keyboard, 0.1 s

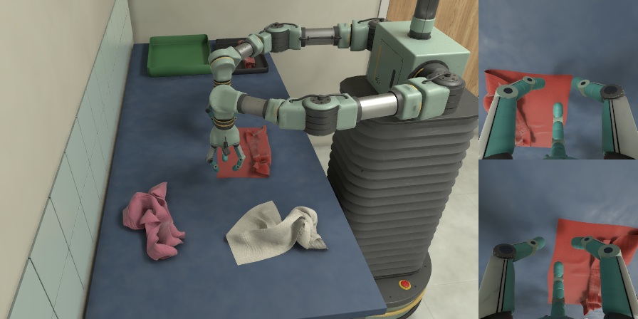R -58 830 1304, 0 100 0, 91 0 -42, 48, tips 0 -32 147, 28 16 146, -28 16 146. L -44 829 1064, 0 100 0, -82 0 -57, 49, tips 0 32 147, 28 -16 146, -28 -16 146. Base. Camera 874, 0 61 80, 100 0 0

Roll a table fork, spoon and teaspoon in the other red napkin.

R> d2 f4 w4 e1 L> a5 f5 w5 e1 x1
